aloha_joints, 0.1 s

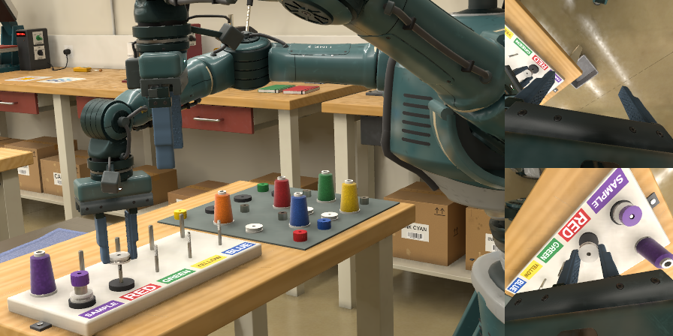R joints 95 16 -106 66 -80 78 -63, 563 -90 74, 0 0 -100, 93 37 0, 32. L joints 128 31 -111 95 -58 89 -123, 448 130 280, 0 0 -100, 0 100 0, 110. Torso joints 411. Base. Camera 339 1143 479, 1 -98 -22, -100 0 -5
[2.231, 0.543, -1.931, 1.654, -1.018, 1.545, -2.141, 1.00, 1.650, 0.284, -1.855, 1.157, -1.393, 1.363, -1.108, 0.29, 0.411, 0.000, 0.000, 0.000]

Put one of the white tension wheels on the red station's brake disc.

[2.231, 0.543, -1.931, 1.654, -1.018, 1.545, -2.141, 1.00, 1.646, 0.283, -1.856, 1.157, -1.396, 1.359, -1.108, 0.00, 0.411, 0.000, 0.000, 0.000]
